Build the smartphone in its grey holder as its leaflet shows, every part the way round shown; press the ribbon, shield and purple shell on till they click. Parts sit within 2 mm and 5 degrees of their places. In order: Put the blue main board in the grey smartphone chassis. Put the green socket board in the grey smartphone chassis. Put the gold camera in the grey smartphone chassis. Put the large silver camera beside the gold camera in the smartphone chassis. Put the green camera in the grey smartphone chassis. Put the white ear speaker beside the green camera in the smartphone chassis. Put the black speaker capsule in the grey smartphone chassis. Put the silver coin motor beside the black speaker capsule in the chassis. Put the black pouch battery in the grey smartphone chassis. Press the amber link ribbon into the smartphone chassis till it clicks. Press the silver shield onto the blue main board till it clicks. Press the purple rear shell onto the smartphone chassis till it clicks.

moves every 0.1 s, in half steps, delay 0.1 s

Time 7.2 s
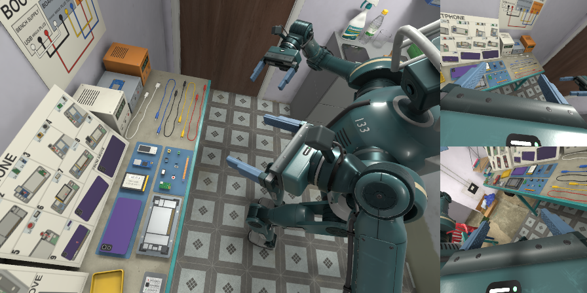C558 R559626393448547429442542570110e638647463 L527588311435545561564490576110e571612221

hold
B500502500
B501506500
B503512500
B505518500
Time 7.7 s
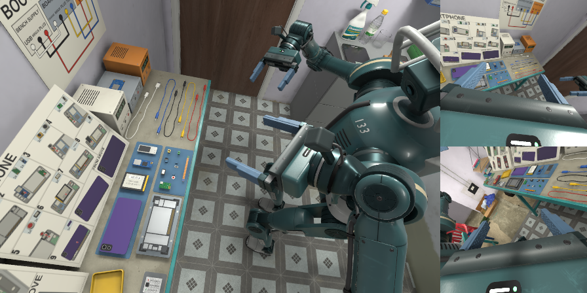C558 R558626392448547429442542570110e637647462 L526587310435545561564490576110e571612220

B506523500
B506527500
B507531500
B508533500
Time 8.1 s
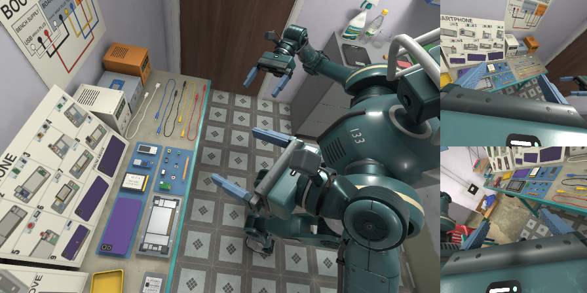C558 R551626383448547429442542570110e631647454 L519587301435545561564490576110e565612212

B508534500
B508534499
B508533499
B507532500
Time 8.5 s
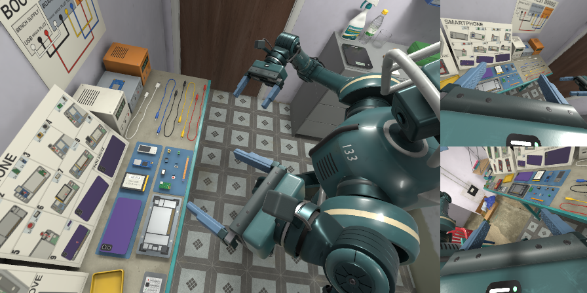C558 R541626371448547429442542570110e622647442 L509588288435545561564490576110e555612200

B506529500
B506525500
B505520500
B503514500
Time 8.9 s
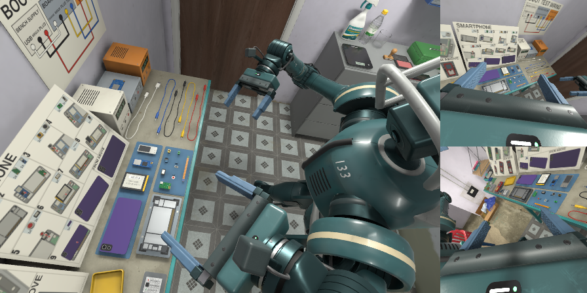C558 R533626360448547429442542570110e613647431 L501588278435545561564490576110e547612189

B502508500
hold
hold
hold
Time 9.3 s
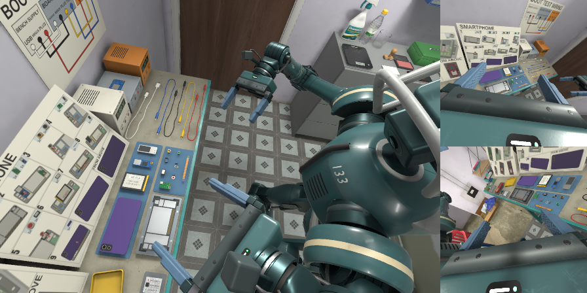C558 R531626358448547429442542570110e611647428 L499588276435545561564490576110e544612186

hold
hold
hold
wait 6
L500500502
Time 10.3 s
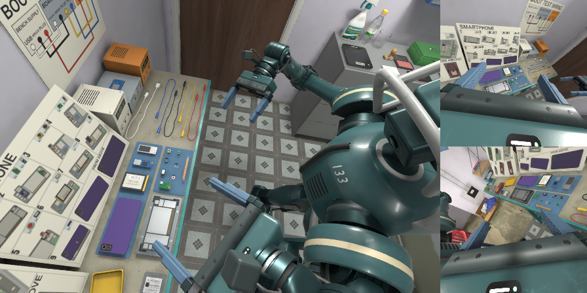C558 R531626358448547429442542570110e611647428 L499588276435545561564490576110e544612186

Re498500500 Le493504504
hold
Le489510507
Re500498500 Le483510508
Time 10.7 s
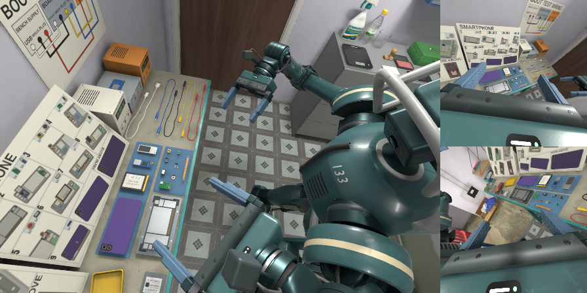C558 R531626358448547429442542570110e611647428 L499587276435545561564490576110e543612186

Le480516513
Le465522518
R504492507 L497508507498498498460e462516523
R509476523e505494505 L490522519495494495460e466504522
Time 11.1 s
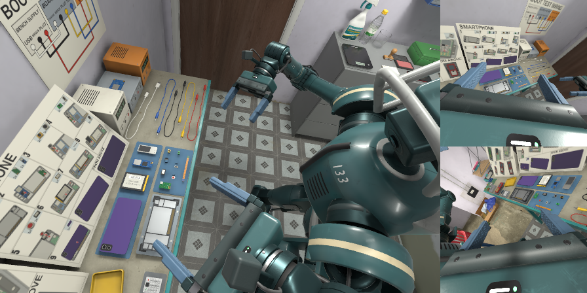C558 R532626358448547429442542570110e611647428 L499588276435546561564489576110e538616189

R517458539e511480512 L483538533494490493460
R522446550 L474554547494488493460
R522442552 L467566555494486491460
R521446548 L466572559492486492460
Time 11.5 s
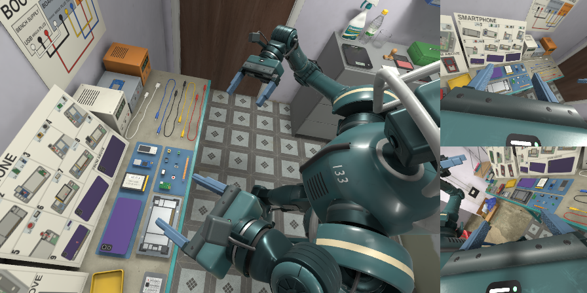C558 R536616367448547429442542570110e613643430 L494598284433551553557490582077e528618197

R518454541 L466574559492488494462
R513464532 L466574559494488493500
R509476521 L466574559494488493500
R504490509 L466574559494490493500
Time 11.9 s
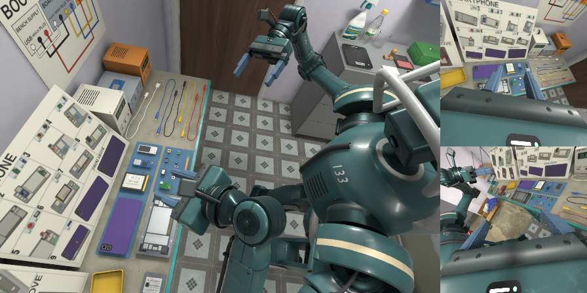C558 R539607375448547429442541570110e615637433 L487612296431557545549491587046e516625211

R500498502 L466576559494490493500
L466576557494488493500
L466574557495488495500
L466576557497490495500
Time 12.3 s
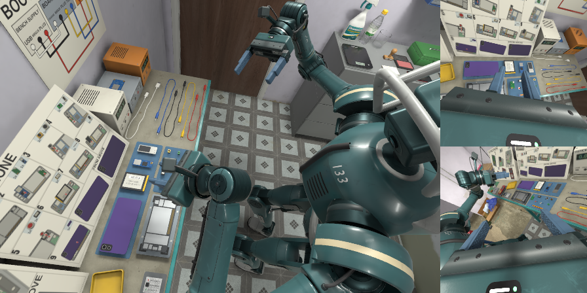C558 R540606376448547429442541570110e616636433 L479630311431563535540493592035e510632225

L466576557496490493500
L466576557494490493500
L468578557494490493500
L467578555494488493500
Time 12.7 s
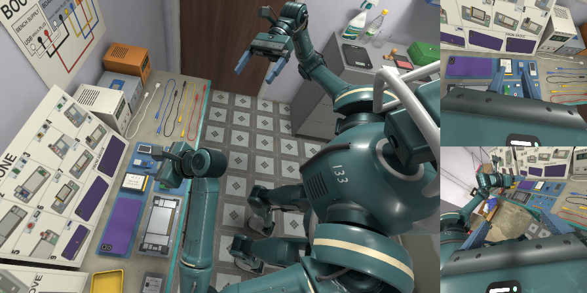C558 R540606376448547429442541570110e616636433 L471647324432568527532494595035e508639239

L467578555496488493500
L469578554496490493500
L470576550494490493500e497500552
L473572543495490495500e495488550
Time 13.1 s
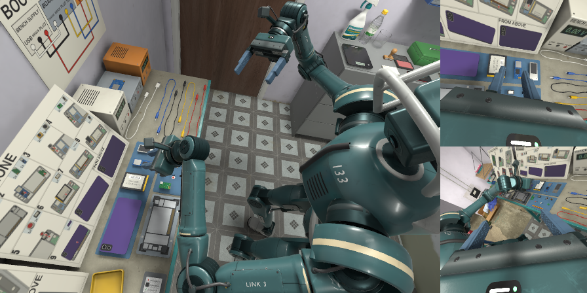C558 R540606376448547429442541570110e616636433 L464665336434573518523497597035e508645253

L475562534497490495500e498490544
L482554527499492494500e500494537
L488544519499494494500e503498530
L492532512497494497500e503498522
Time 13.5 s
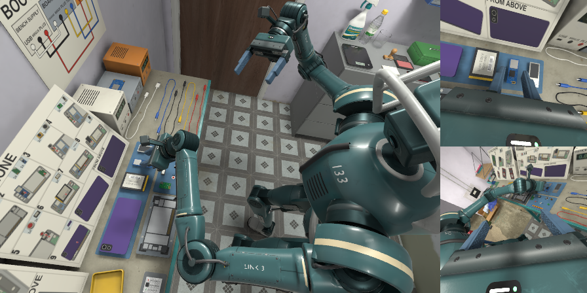C558 R540606376448547429442541570110e615636433 L459678343436576511516499599035e507643263

L497522505e501498512
L498510500500498498500
hold
hold
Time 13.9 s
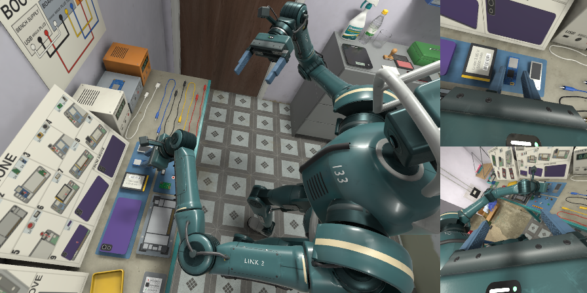C558 R540606376448547429442541570110e615636433 L458682344437577508514500599035e508643266

hold
hold
L498510498502500500500
L495518497
L495518497
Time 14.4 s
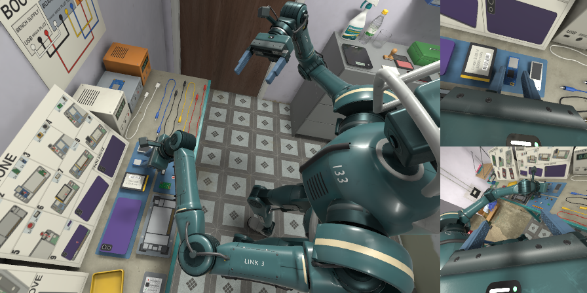C558 R540606376448547429442541570110e615636433 L458683344437577509514500599035e508643266

L498514498e498496498
L500510500500498502500e498492498
hold
L500500500
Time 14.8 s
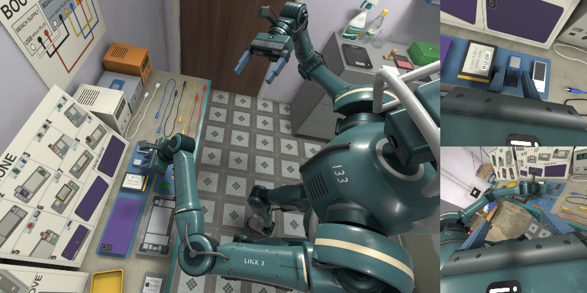C558 R540606376448547429442541570110e615636433 L458686344436576509513499599035e508643266

L500500500500500500497
hold
L500500500500502500497
hold
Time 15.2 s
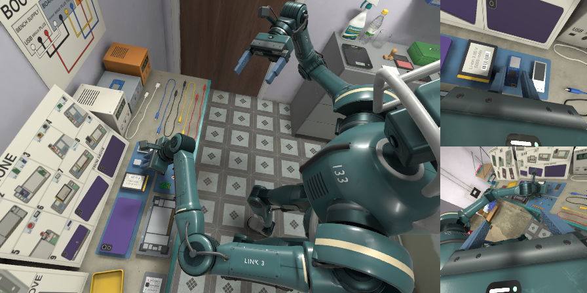C558 R540606376448547429442541570110e616636433 L458686344436576509513499599030e508643266

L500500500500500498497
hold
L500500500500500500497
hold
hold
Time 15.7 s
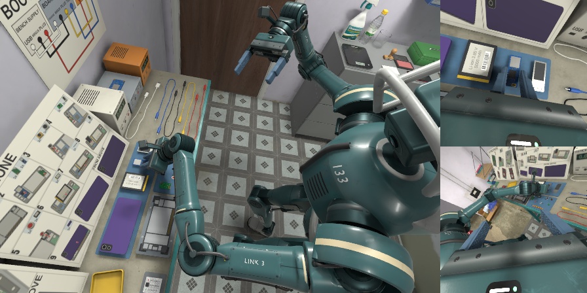C558 R540606376448547429442541570110e616636433 L458686344437577509513499599026e508643266

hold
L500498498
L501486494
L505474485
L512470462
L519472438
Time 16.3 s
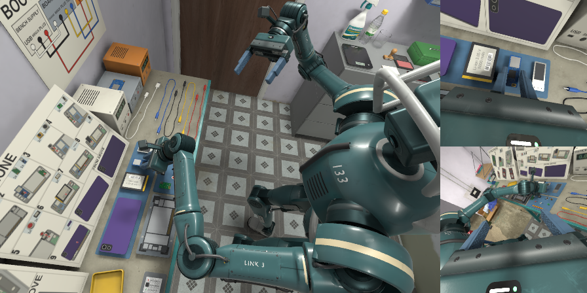C558 R540606376448547429442541570110e616636433 L458683342437577509513499599026e507642264

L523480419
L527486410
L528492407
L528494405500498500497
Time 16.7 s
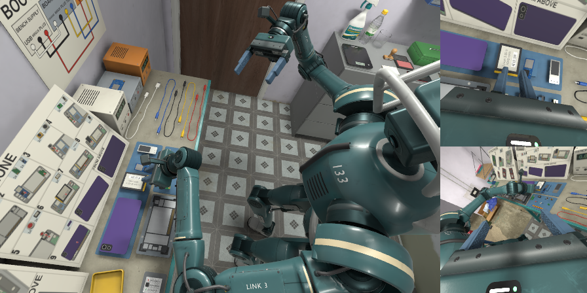C558 R540606376448547429442541570110e616636433 L463678326436577509514499599024e507641246

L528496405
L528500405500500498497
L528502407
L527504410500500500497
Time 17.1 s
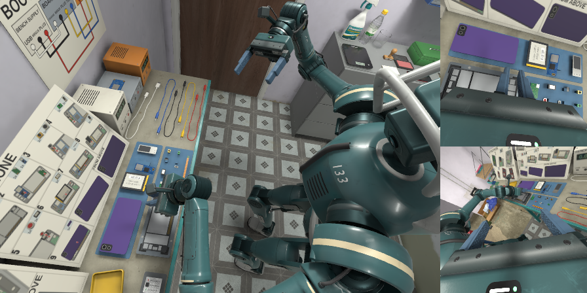C558 R540606376448547429442542570110e616636433 L470677305436577509513499599018e512639225

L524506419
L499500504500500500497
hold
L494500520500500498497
